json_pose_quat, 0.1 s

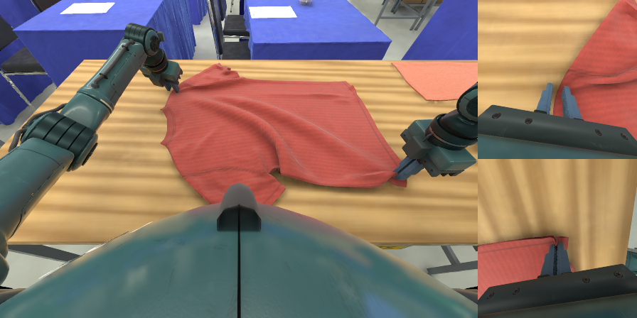R 342 -386 828, -2 -1 -100, -100 -4 2, 3. L 700 233 819, 42 -1 -91, -24 -96 -10, 20. Base. Head 0 54. Camera 102 0 1216, 59 0 -81, 0 -100 0
{"right": {"position": [0.342, -0.386, 0.828], "rotation": [0.012, 0.720, -0.694, -0.002], "gripper": 0.003}, "left": {"position": [0.700, 0.233, 0.819], "rotation": [0.022, -0.968, 0.131, -0.214], "gripper": 0.020}, "base": [0.000, 0.000, 0.000], "head": [0.000, 0.943]}

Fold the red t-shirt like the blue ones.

{"right": {"position": [0.336, -0.382, 0.827], "rotation": [0.012, 0.712, -0.702, -0.003], "gripper": 0.001}, "left": {"position": [0.700, 0.233, 0.818], "rotation": [0.023, -0.968, 0.131, -0.214]}, "head": [0.002, 0.942]}
